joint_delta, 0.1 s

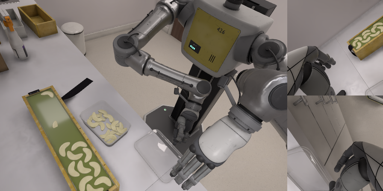R joints 78 6 -81 108 -154 87 88, 474 220 3, 86 50 -9, -8 -5 -100, 12, tips 16 31 122, 18 71 123, 7 47 80, -11 44 71. L joints 47 64 -18 128 62 -102 55, 595 318 208, 0 0 -100, -100 0 0, 104, tips 9 10 133, 25 -112 135, 7 -113 135, -11 -113 131. Torso joints 692. Camera 856 344 632, -51 -45 -74, -76 63 14

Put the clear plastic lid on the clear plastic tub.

R500504501495501493495499t500500500i500499500m500499500r501500500
